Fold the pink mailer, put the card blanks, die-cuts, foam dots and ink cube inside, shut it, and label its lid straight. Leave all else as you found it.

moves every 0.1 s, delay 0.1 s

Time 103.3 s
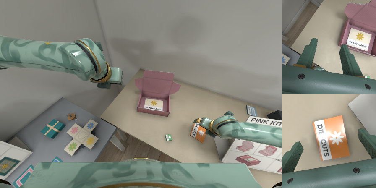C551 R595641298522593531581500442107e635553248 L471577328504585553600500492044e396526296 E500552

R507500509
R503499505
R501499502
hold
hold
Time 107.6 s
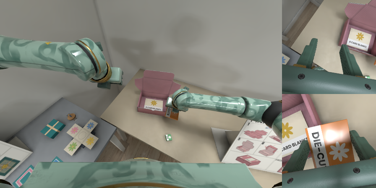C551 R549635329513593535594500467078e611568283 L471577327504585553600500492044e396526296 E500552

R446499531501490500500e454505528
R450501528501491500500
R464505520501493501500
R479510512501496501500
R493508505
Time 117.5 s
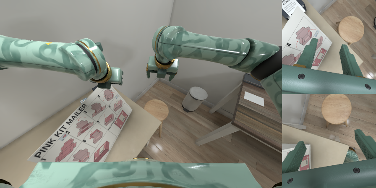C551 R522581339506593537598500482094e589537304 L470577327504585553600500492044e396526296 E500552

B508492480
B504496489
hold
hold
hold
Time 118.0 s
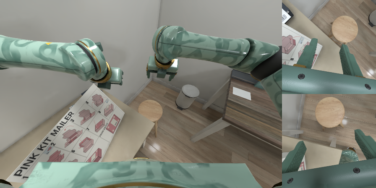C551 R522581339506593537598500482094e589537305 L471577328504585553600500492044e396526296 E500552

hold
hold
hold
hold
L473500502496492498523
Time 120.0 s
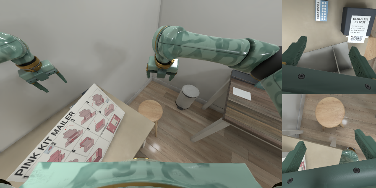C551 R522581339507593537598500482094e590537304 L386596336498600508571496570082e367537262 E500552

L480561503498494499500
L480561503498494499500
L481559502498494499500e511519519
L483555502498495500500
L487543502499496500500
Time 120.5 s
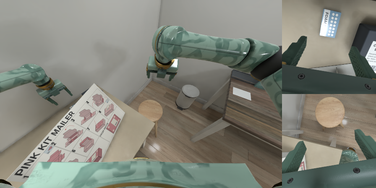C551 R522581339507593537598500482094e590537304 L374629337500600502563499578082e371547269 E500552

L492530501499498500500
L496515501500499500500
hold
hold
hold
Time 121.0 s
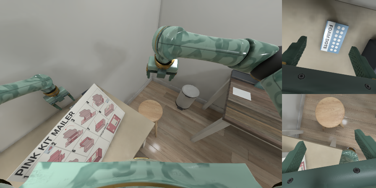C551 R522581339507593537598500482094e590537304 L370643338500600500559500581082e375554274 E500552

hold
hold
L501499500
L502499500
hold
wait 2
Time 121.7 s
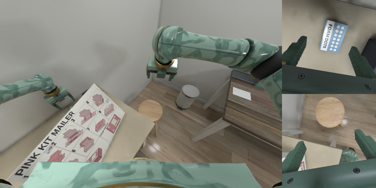C551 R522581339507593537598500482094e590537304 L370643338500600500559500581082e375553274 E500552

L508507502500502500486
L514515504500503500500
L511522503500502500500
L504525501
L500526500
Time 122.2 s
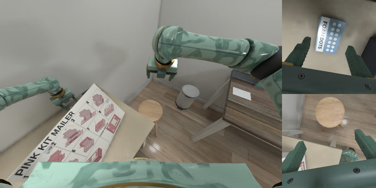C551 R522581339507593537598500482094e589537304 L374650339500600500562500579068e378557276 E500552

L500523500
L501517500
L500509500
L500504499
hold
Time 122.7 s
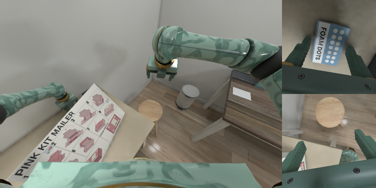C551 R522581339507593537598500482094e590537304 L374659339500600500562500579068e383564279 E500552

hold
L500499500500500500479
hold
hold
hold
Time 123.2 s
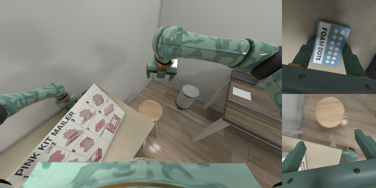C551 R522581339507593537598500482094e590537304 L374659339500600500562500579053e383564279 E500552

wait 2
L500476499
L500452499
L499441499e478464485
L500441499
L500442499
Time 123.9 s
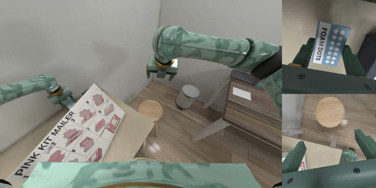C551 R522581339507593537598500482094e590537305 L374637339500600501562499579053e374550273 E500552

L500442499
L500441499
L500441499
L500442499499501500500
L500442499
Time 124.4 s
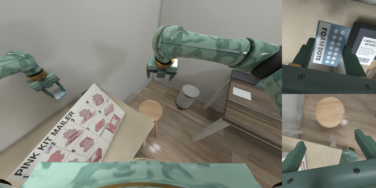C551 R522581339507593537598500482094e590537305 L374609339500600501562499579053e370541268 E500552

L500444499
L500448499
L500459499e501484502
L500471500
L500485500
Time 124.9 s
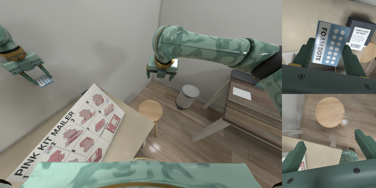C551 R522581339507593537598500482094e590537305 L374584339500600500562500578053e369533266 E500552

hold
hold
hold
B497502506
B492507516
L498499498501500500500 B487512527
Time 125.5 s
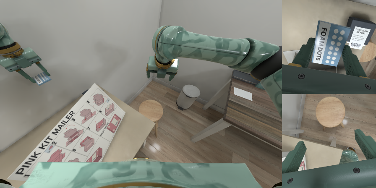C552 R522581339506593537598500482094e590537304 L374582339500600499562500578053e369531267 E500552

B482516538
B477519548
B472523556
B469526563
B466527568
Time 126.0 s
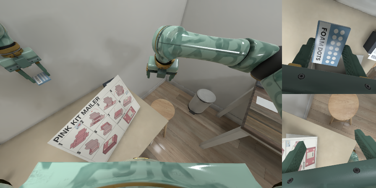C552 R522581339506593537598500482094e593537304 L374582339500600500562500578053e372531270 E500552

B464528572
B464529572
B465529571
B466528568
B468526564
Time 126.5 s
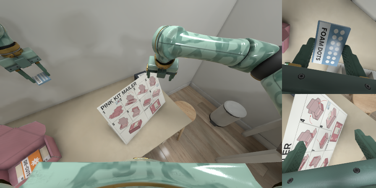C551 R522581339507593537598500482094e594537304 L374582339500600500562499578053e372532271 E500552

B472523557
B476519548
B481516538
B487512528
B492507517
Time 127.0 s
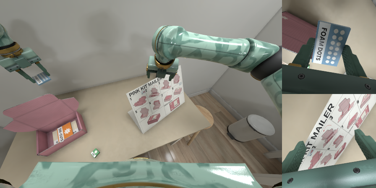C551 R522581339507593537598500482094e591537305 L374582339500600501562499578053e371532269 E500552

B497503508
B499506509
B498512518
B496519530
B494525541
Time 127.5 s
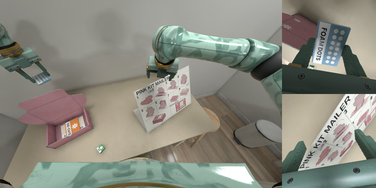C552 R522581339506593537598500482094e590537303 L374581339500600500562500578053e370531268 E500552

L498500498 B492531550
B491536558
B490540564
B489543569
B488544571
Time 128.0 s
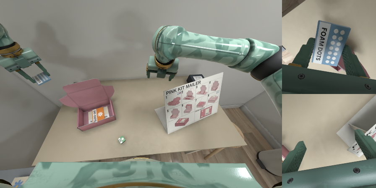C552 R522581339507593537598500482094e590537304 L374582339500600500562500578053e369531266 E500552

B488544572
B488543570
B489541566
B490537560
B492533553
